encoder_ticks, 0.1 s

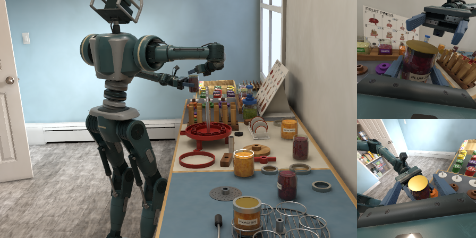R joints 90 64 -109 100 -10 38 -95, 488 -157 247, 22 92 -32, 97 -24 -3, 83. L joints 62 20 -93 82 21 14 -138, 496 -141 169, 25 -97 -9, -97 -25 0, 65. Torso joints 462. Base. Camera -1518 -1698 699, 73 62 -28, 63 -77 -5
3073,2778,808,3183,1931,2485,969,83,2749,2275,995,2983,2284,2203,480,65,462,0,0,2048

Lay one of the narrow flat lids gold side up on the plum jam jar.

3220,2759,725,3120,1768,2623,1120,86,2749,2276,995,2983,2284,2204,480,56,462,0,0,2048
